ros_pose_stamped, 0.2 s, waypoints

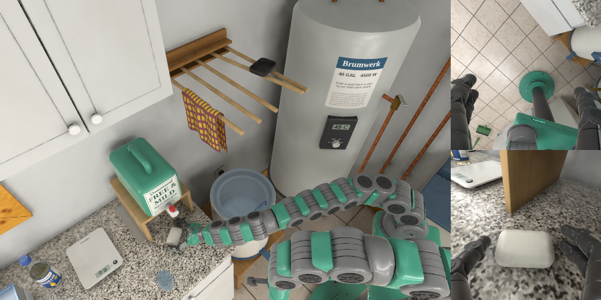R 965 196 895, 88 12 -47, 20 -97 11, 94, tips 0 -57 146, 12 54 147, -12 54 147. L 500 350 1156, 0 0 -100, 29 -96 0, 126, tips 0 75 145, 12 -74 147, -12 -74 147. Camera 518 619 2062, 27 -61 -74, -92 -38 -3
right_pose: {position: {x: 0.9652, y: 0.1961, z: 0.8954}, orientation: {x: -0.849, y: -0.114, z: -0.515, w: 0.002}}
right_gripper: {position: 0.0941}
right_thumb: {thumb_x: 0.0000, thumb_y: -0.0570, thumb_z: 0.1460}
right_index: {index_x: 0.0115, index_y: 0.0544, index_z: 0.1466}
right_middle: {middle_x: -0.0115, middle_y: 0.0540, middle_z: 0.1466}
left_pose: {position: {x: 0.5000, y: 0.3499, z: 1.1558}, orientation: {x: -0.990, y: -0.144, z: -0.001, w: 0.001}}
left_gripper: {position: 0.1261}
left_thumb: {thumb_x: 0.0000, thumb_y: 0.0751, thumb_z: 0.1454}
left_index: {index_x: 0.0115, index_y: -0.0741, index_z: 0.1465}
left_middle: {middle_x: -0.0115, middle_y: -0.0741, middle_z: 0.1465}

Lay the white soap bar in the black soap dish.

right_pose: {position: {x: 0.9653, y: 0.1968, z: 0.8946}, orientation: {x: -0.849, y: -0.114, z: -0.517, w: 0.002}}
right_gripper: {position: 0.0921}
right_thumb: {thumb_x: 0.0000, thumb_y: -0.0542, thumb_z: 0.1455}
right_index: {index_x: 0.0115, index_y: 0.0529, index_z: 0.1466}
right_middle: {middle_x: -0.0115, middle_y: 0.0520, middle_z: 0.1466}
left_pose: {position: {x: 0.4999, y: 0.3500, z: 1.1558}, orientation: {x: -0.989, y: -0.145, z: -0.001, w: 0.001}}
